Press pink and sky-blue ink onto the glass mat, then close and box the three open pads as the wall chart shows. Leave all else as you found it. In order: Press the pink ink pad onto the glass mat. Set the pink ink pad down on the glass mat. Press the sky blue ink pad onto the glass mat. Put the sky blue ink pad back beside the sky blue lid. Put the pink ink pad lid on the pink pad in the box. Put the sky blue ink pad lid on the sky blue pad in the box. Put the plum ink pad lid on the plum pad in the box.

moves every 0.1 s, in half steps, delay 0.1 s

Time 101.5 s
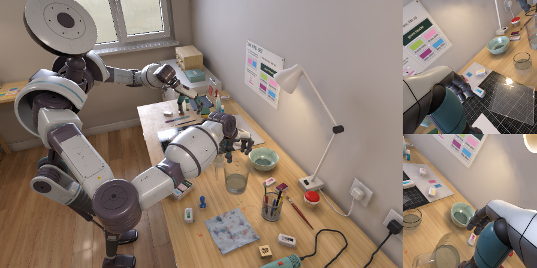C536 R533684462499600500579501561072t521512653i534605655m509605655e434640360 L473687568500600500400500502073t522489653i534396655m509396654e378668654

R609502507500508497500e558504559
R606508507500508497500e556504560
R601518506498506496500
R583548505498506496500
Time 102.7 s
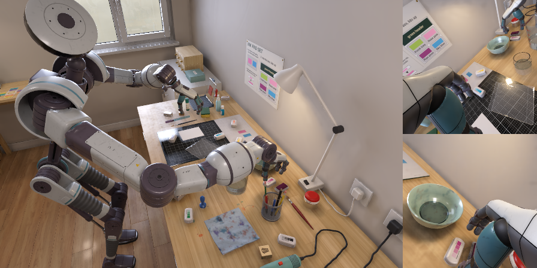C536 R573721466499600500584501554072t521512653i534605655m509605655e455655392 L473687568500600500400500502073t522489653i534396655m509396654e378668654

hold
R498502499
hold
hold
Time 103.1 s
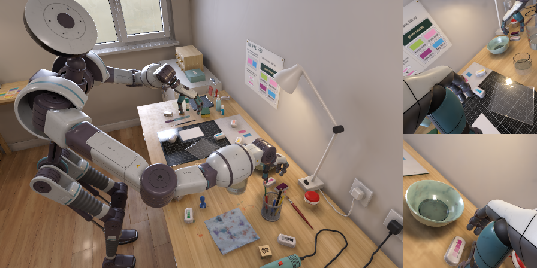C536 R573723466500600500584500554072t521512653i534605655m509605655e455656393 L473687568500600500400500502073t522489653i534396655m509396654e378668654

hold
R494514508500502500500
R490528517
R491540516501502498500
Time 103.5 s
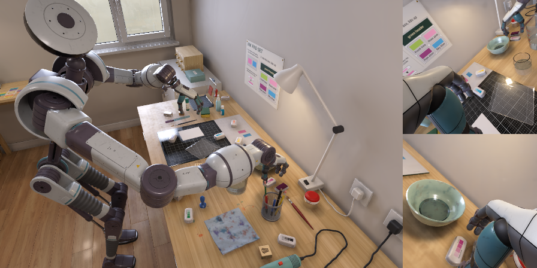C536 R573725467500600500585500553072t521512653i534605655m509605655e455657393 L473687568500600500400500502073t522489653i534396655m509396654e378668654

R497542508
R499538502
R500528500
R500514500
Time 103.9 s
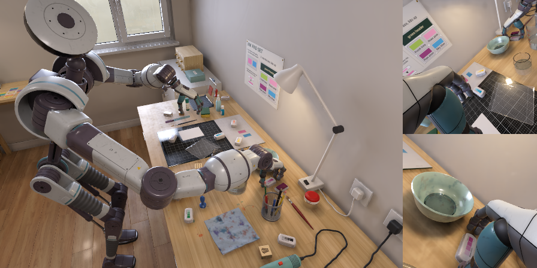C536 R572733469500600500585499553072t521512653i534605655m509605654e454661395 L473687568500600500400500502073t522489653i534396655m509396654e378668654

R498508499
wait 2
R500504500t501504500i500498500m500498500
R500502500t501507500i500495500m500495500
hold
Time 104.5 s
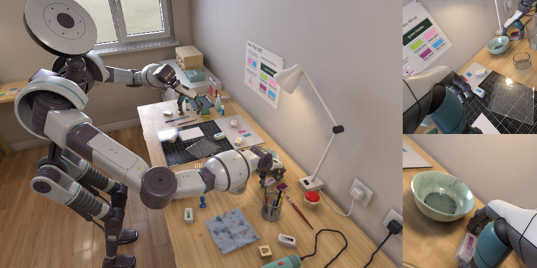C536 R572733469500600500585500553072t521512653i534604655m509605654e454661395 L473687568500600500400500502073t522489653i534396655m509396654e377668654

Ri500495500m500495500
R500502500t500504500i500495500m500495500
Rt500504500i500495500m500495500
Rt500499500i500495500m500499500
